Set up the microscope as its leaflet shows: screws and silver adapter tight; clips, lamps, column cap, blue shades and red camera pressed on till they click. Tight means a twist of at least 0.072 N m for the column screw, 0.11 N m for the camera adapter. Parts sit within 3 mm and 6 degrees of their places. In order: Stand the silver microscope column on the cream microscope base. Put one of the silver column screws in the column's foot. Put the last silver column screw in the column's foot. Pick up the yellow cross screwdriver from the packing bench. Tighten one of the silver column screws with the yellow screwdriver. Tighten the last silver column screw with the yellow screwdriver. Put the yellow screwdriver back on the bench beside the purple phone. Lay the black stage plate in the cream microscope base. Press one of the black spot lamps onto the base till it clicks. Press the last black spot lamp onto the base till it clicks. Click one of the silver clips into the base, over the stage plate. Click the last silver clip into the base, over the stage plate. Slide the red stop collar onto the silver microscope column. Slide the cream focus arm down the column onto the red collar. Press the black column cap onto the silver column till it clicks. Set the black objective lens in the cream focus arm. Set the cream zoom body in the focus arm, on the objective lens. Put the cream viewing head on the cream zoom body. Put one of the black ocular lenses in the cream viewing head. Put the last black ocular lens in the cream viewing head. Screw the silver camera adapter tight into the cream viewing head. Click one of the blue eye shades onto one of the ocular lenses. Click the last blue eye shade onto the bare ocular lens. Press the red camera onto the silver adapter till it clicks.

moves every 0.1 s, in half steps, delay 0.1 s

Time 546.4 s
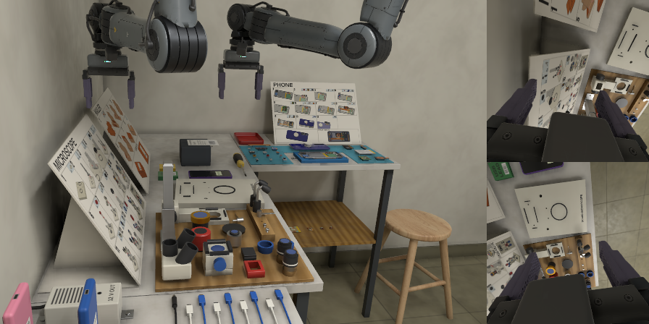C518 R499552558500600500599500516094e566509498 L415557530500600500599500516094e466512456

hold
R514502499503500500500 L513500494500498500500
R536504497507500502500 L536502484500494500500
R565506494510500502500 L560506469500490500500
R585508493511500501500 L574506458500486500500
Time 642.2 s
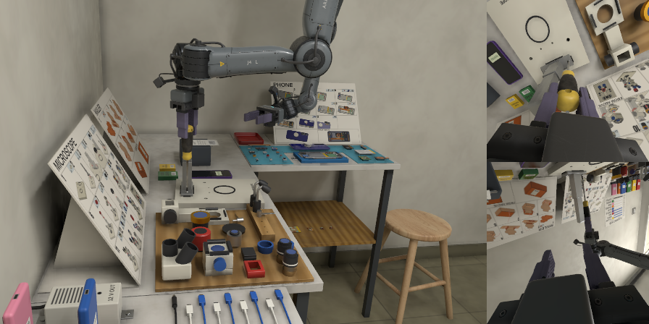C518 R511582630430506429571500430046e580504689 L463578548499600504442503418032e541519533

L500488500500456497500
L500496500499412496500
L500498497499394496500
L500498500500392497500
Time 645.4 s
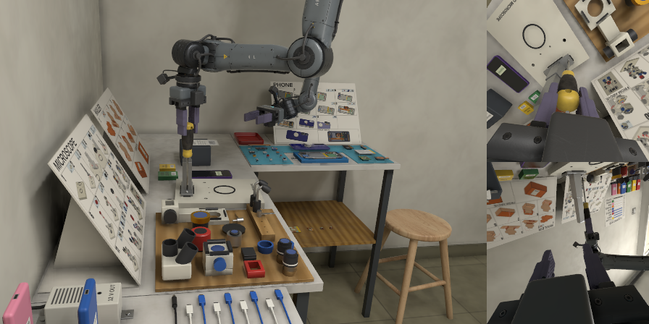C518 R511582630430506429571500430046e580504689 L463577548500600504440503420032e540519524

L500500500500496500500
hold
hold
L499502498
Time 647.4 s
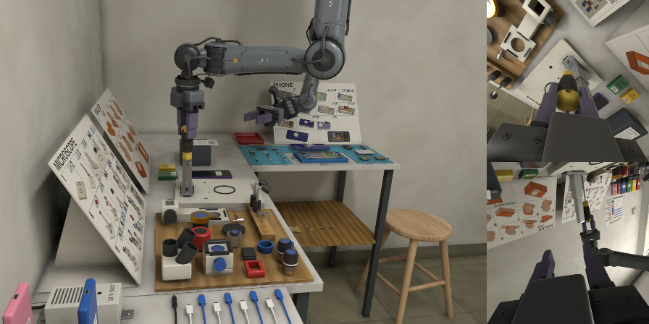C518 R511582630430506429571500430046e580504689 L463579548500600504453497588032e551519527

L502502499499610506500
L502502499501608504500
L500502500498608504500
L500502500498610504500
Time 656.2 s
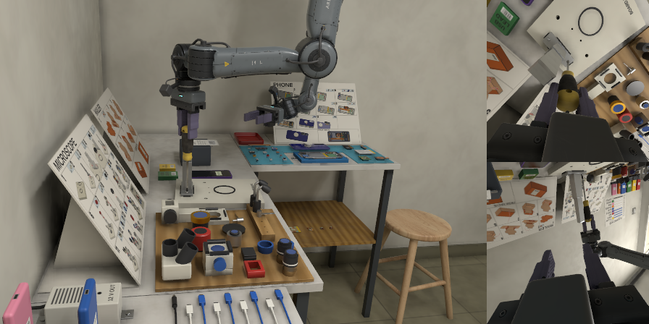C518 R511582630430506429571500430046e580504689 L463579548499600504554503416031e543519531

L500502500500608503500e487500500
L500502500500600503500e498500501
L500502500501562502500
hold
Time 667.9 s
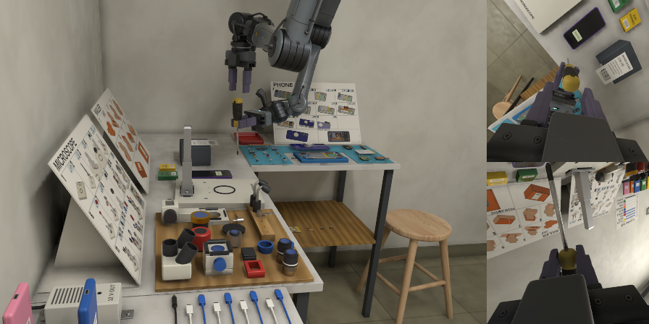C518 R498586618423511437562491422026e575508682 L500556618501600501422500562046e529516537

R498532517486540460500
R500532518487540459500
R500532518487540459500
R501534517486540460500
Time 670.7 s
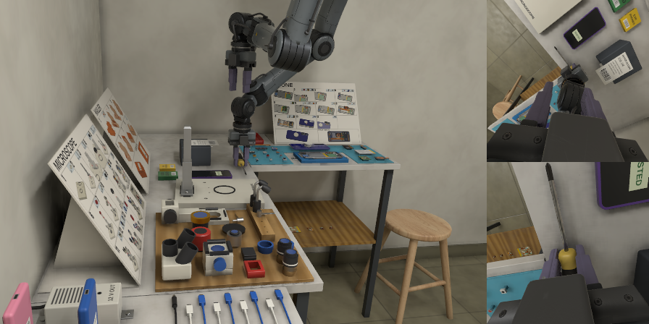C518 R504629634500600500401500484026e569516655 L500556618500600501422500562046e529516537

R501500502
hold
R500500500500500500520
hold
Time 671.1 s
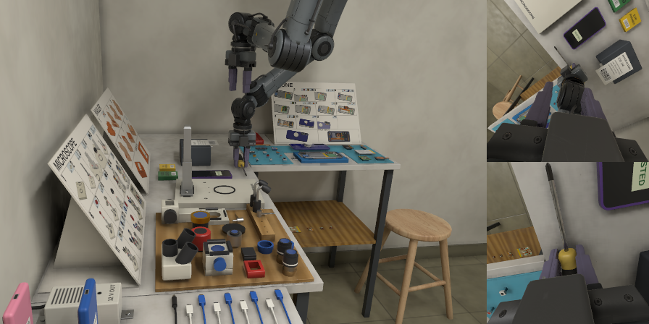C518 R505629634500600500401500484026e569516655 L500556618500600501422500562046e529516537

hold
hold
hold
hold
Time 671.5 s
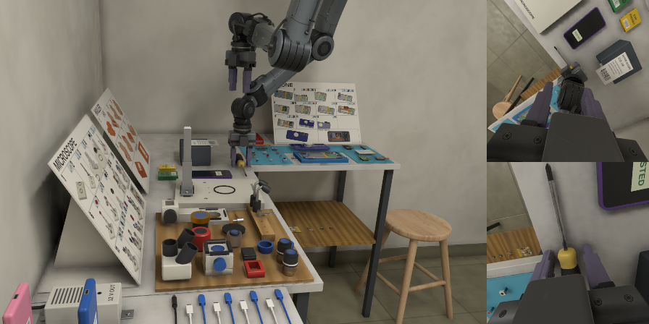C518 R505629634500600500401500484046e569516655 L500556618501600501422500562046e529516537

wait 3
L495504497
L487508490
L478514482503502500500e521506488
L467522472e535508482
L463530461503502500500e538508480
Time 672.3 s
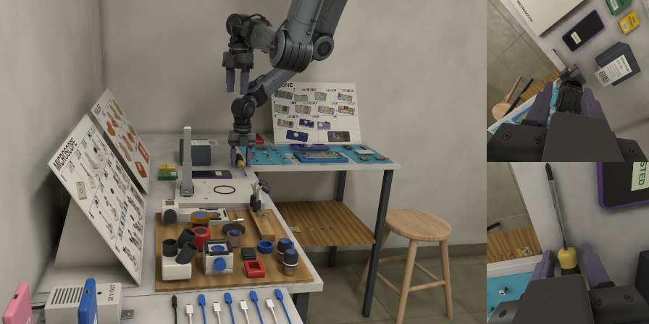C518 R504629634500600500401500484046e569516655 L497558616500600502422499563046e531517536

L458538449503504500500e539508476
L456546433501504502500e547508472
L457554419501504502500e553508467
L463560404501504502500e555504466
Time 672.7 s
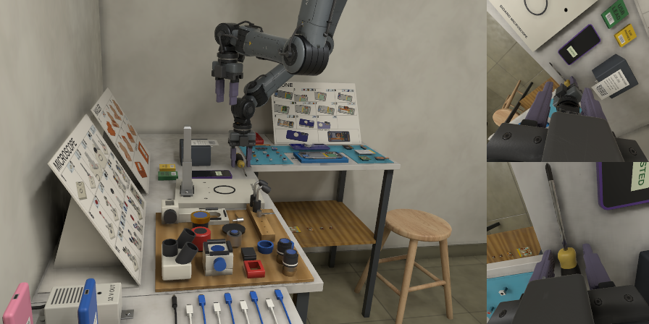C518 R504629634500600500401500484046e569516655 L488566605501600503424498565046e540519531

L471564392500504503500e557502462
L481564381498504501500
L493564374498506501500
L504558375498506501500
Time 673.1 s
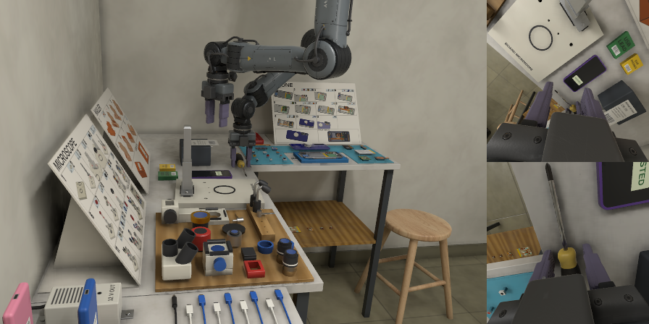C518 R504629634500600500401500484046e569516655 L481582578500600503426498567046e556519522

L514550378497506500500e549490462
L519542387497506500500
L519532400497504500500
L521524421497504500500
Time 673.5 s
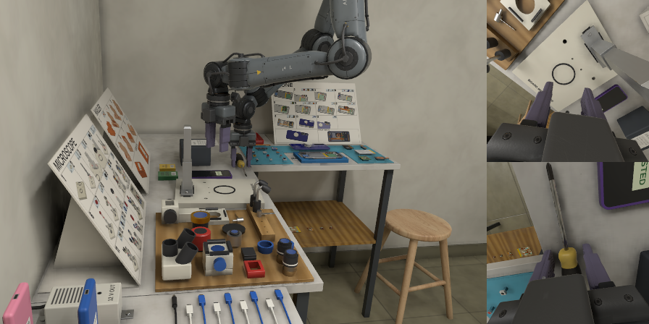C518 R504629634500600500401500484046e569516655 L485592552500600502429499571046e566517516

L517516442e521492478
L509508464
L503502485
hold
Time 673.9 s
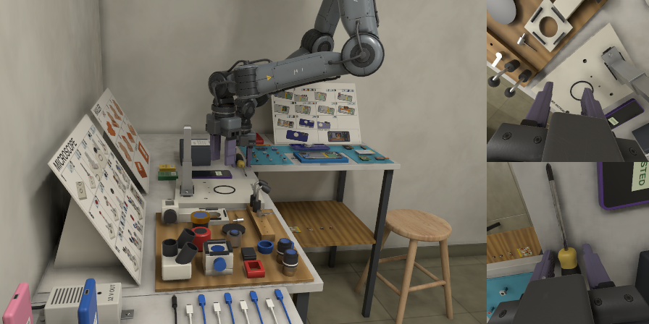C518 R504629634500600500401500484046e569516655 L488595541500600501430500572046e570516513

hold
L500500500
R500498500 L499502498500500500520
R500480500 L500508484500502500500
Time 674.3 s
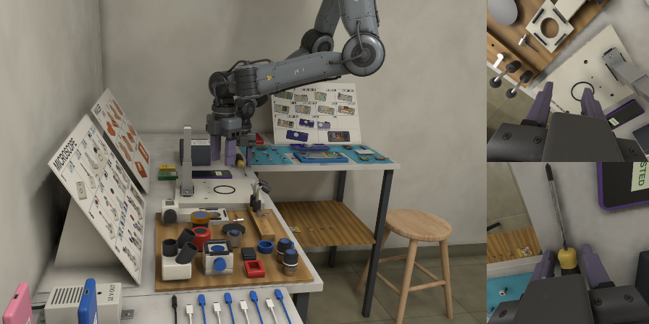C518 R504628634500600500401500484046e569516655 L488595541500600501430500572046e570516513

R502454499 L501518466
R512436498 L506530444500502500500
R524430501 L508538427500504500500
R551436505e581504514 L511542419500504500500
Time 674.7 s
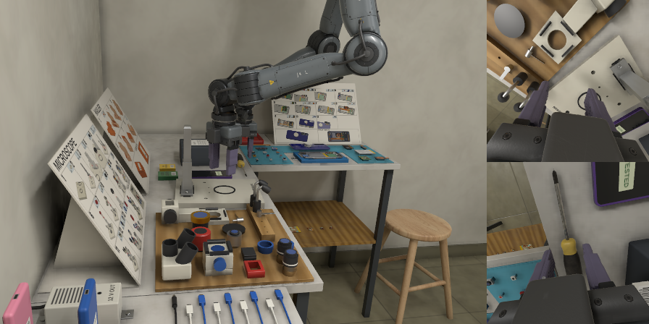C518 R507616634500600500401500484046e580517659 L489601529500600501432500573066e571515512

R576448511500496500500e596500517 L511542416498504501500
R590454525500486500500 L517542416498504501500
R587452540500476500500 L520542417500504500500
R574446556502462499500 L521542421500504500500
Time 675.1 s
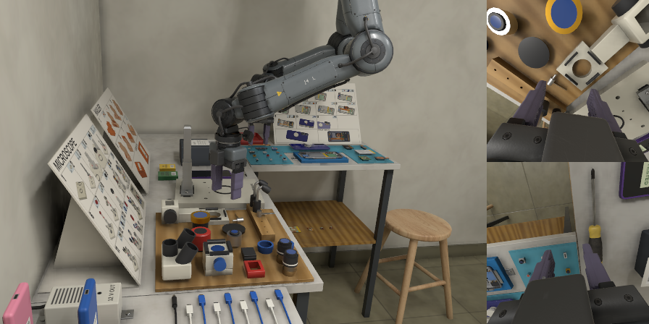C518 R524604639499600500403499475046e600515665 L493611511500600500434500575066e571514506

R564444566500452497500 L522540423500504500500
R547440570499446498500 L519530438500504500500e493492467
R534436573499444498500 L512522454
R517430574502442499500 L505512475
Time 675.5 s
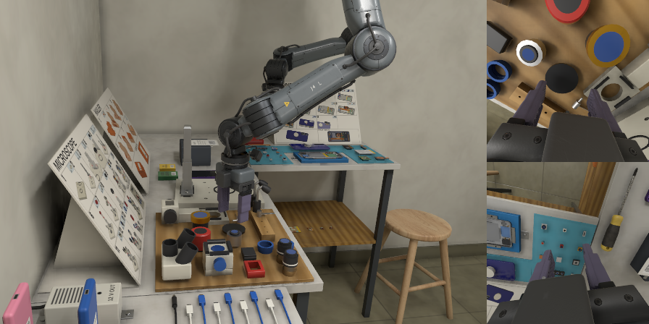C518 R535591654499600500420499440046e609510674 L497618497500600500436500577066e569513500

R502426573502442499500e468462591 L502504493
R490422570500444500500e442424645
R487422573500448497500e436400650
R491434559499456496500e449410608
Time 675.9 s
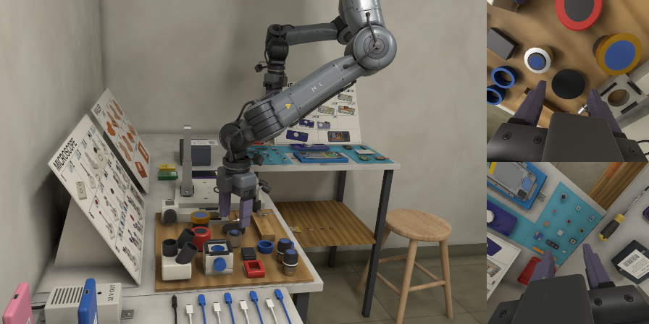C518 R533574670498600501452500412046e600496699 L497619497500600500436500577066e569513500

R492452540497466497500e466434566
R495472522499482498500e482462532
hold
R500500500499498498500
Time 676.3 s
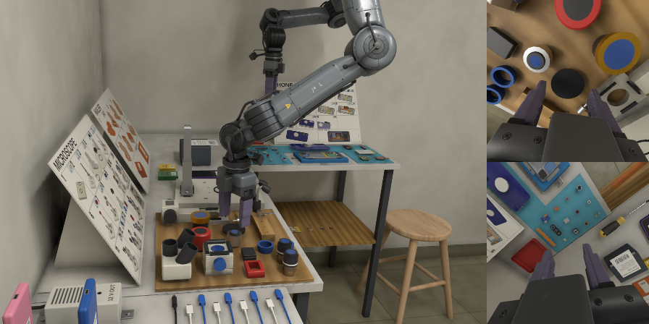C518 R532567675500600500466500406046e596486708 L497618496500600500436500577066e569512500

hold
R500500500500500500500
hold
L500512500
L500524500
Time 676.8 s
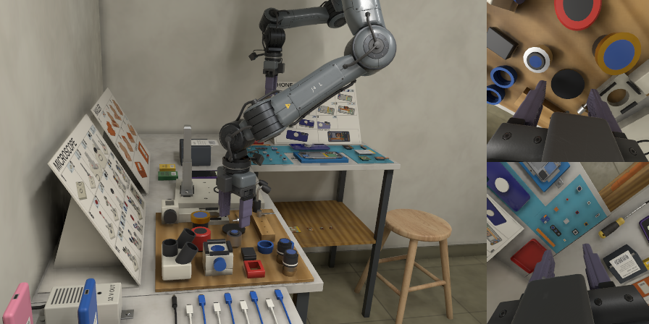C518 R532567675500600500467500406046e596486708 L497619496500600500436500577066e569513499

L500528500498502501500
L499526498
L499516498500500500500
L497506500
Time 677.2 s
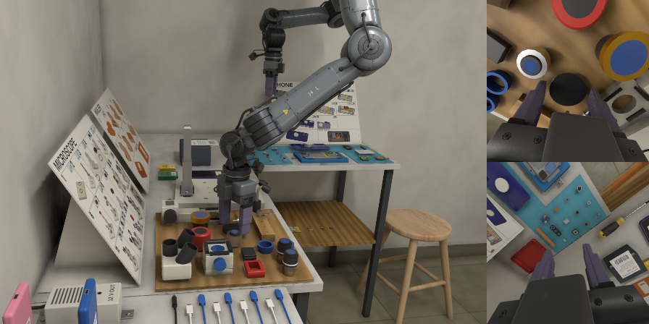C518 R532567675500600500467500406046e596486708 L497625496500600500437500578066e566513499

hold
L503500500500500500460
L502500499500500500460
L500500500500500500460
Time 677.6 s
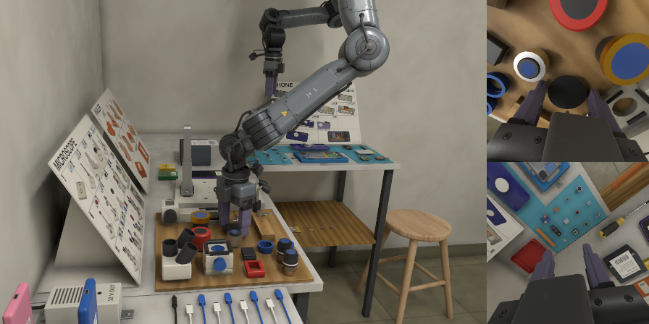C518 R532567675500600500467500406046e596486708 L497625496500600500437500577066e566513499

hold
L500500500500500500460
L500500500500500500490
L500500500500500500490
L500500500500500500490
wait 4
L501488507500502500500
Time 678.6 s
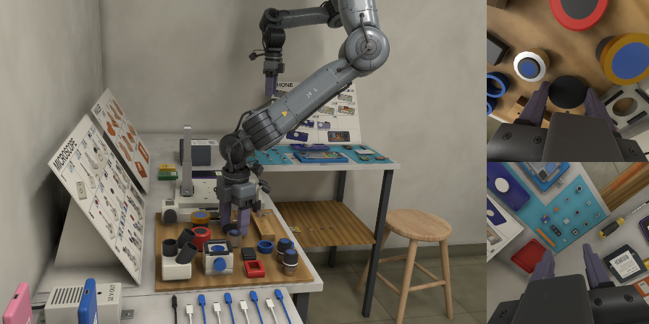C518 R532567675500600500467500406046e596486708 L497625496500600500437500578057e565513499

L500478518500504500500
L496472539500510500500
L492472560500516500500
L492474579500520500500
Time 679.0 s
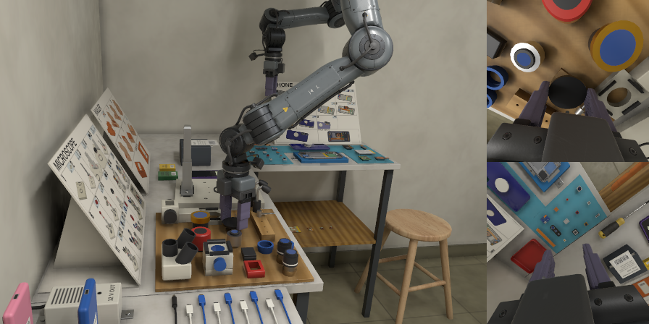C518 R532567675500600500467500406046e596486708 L496620502500600500441500581057e569513500

L494478590500522500500
L491484597500524500500
L490490598500524500500
L490496598500526500500
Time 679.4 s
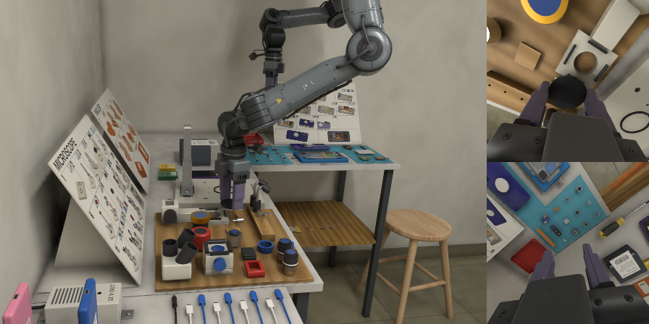C518 R532567675500600500467500406046e596487708 L495616522500600500456500590057e567514502

L490502598502526499500
L490510596502524499500
L490514596500524500500
L492518592500524500500
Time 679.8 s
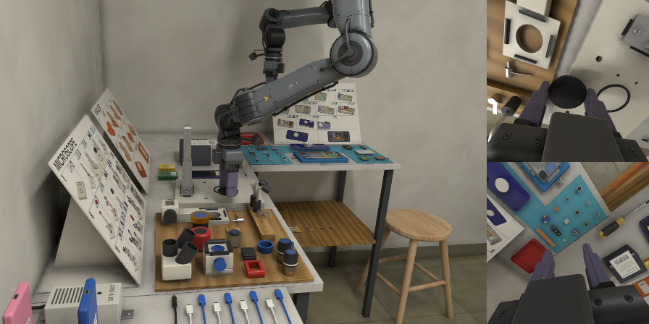C518 R532567675500600500467500406046e596487708 L492617544500600500474500597057e558517506

L493522586500522500500e446510529
L494520569500516500500
L494514546500512500500
R500500500 L499508524
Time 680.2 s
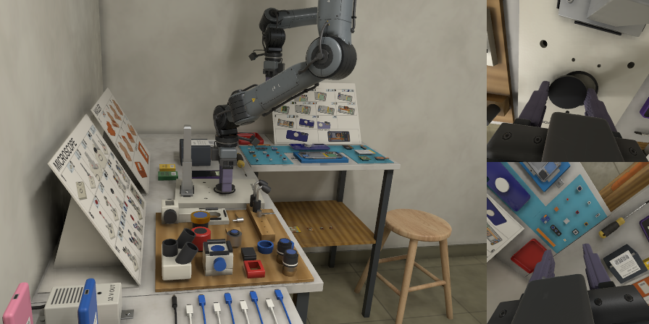C518 R532567675500600500467500406046e596486708 L490621561500600499488501599055e548518512

L501502507500502500460
L500500500500500500460
L499500498501500502460
L500500500
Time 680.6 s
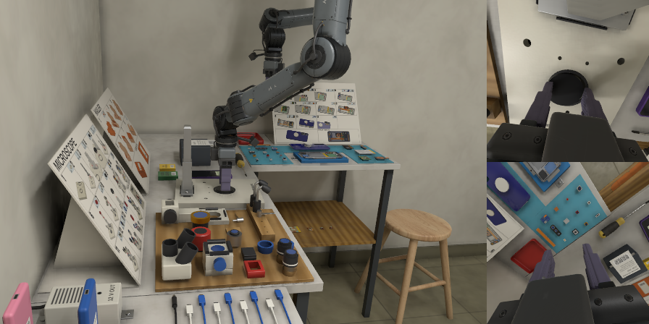C518 R532567675500600500467500406046e596486708 L490622563500600499490501600047e548518513

hold
L500500500500500500467
hold
L500500500
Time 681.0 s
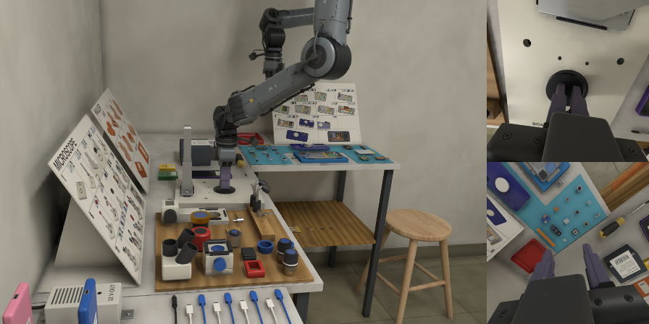C518 R532567675500600500467500406046e596486708 L490622563500600500490500600004e548518513

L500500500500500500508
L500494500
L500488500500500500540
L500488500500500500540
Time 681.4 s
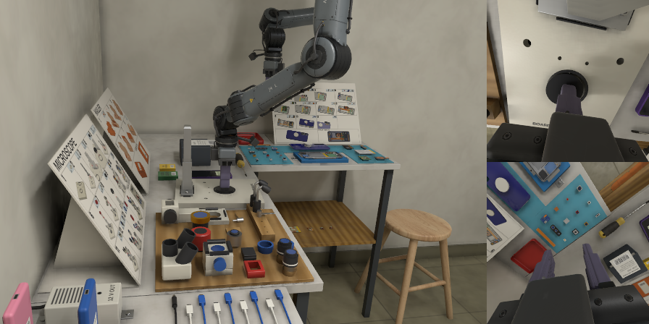C518 R532567675500600500467500406046e596486708 L490621563499600500490500600000e548518512

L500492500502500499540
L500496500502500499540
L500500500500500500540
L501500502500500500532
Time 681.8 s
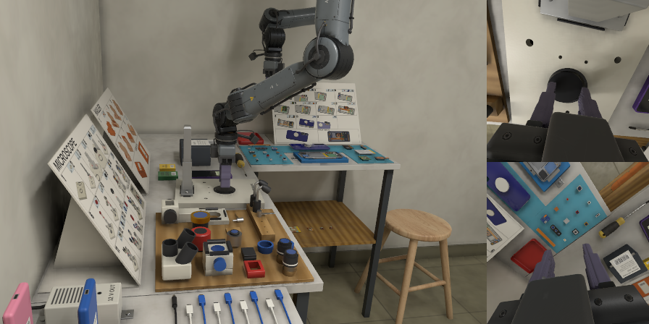C518 R532567675500600500467500406046e596486708 L490620562500600500490500600052e549518512

hold
L500500500
hold
hold
L500506500
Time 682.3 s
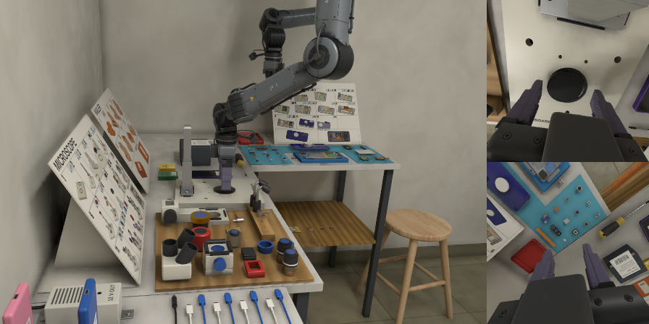C518 R532567675500600500467500406046e596486708 L490620563500600500490500600077e549518512

L500514500
L500518500
L500516500
L500510500
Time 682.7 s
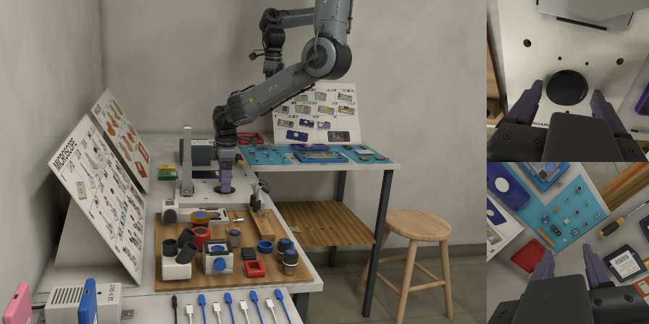C518 R532567675500600500467500406046e596486708 L490622563500600500490500600077e548518513

L500504500498500501500
hold
L499500498500500500460
L499500498500500500460
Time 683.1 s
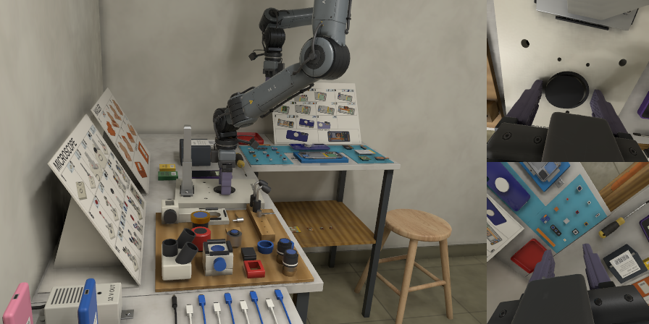C518 R532567675500600500467500406046e596486708 L490624562500600500490500600077e547518513

L500500500500500500460
hold
L500500500500500500460
L500500500500500500460
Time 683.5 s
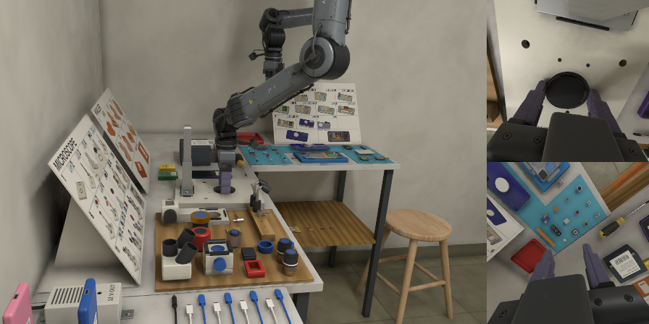C518 R532567675500600500467500406046e596486708 L490624562500600500490500600057e547518513

L500500500500500500490
L500500500500500500490
L500500500500500500490
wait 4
L500500500500500500510
L500500500500500500508
hold
hold
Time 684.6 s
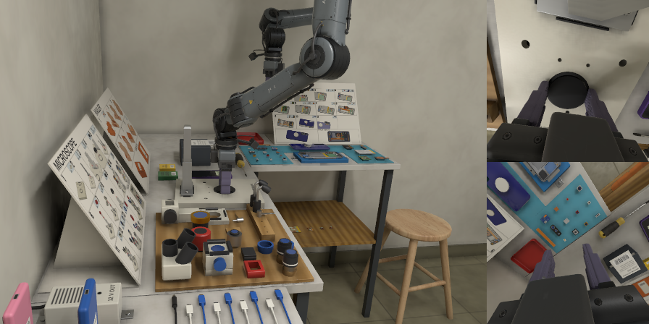C518 R532567675500600500467500406046e596486708 L490624562500600500490500600067e547518513

hold
hold
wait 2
L503482497
L507464489
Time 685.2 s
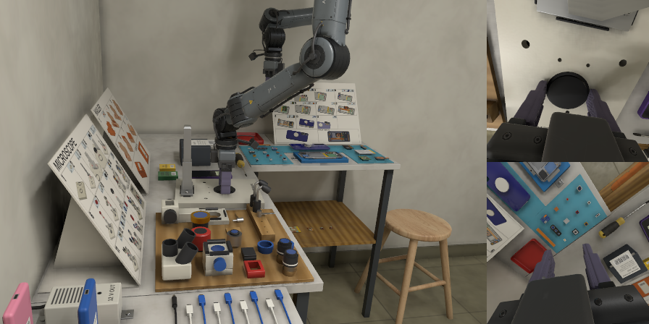C518 R532567675500600500467500406046e596486708 L490622562500600500490500600065e548518512

L516456472500498500500
L526456456
L534452444499496498500
L539448434499496498461
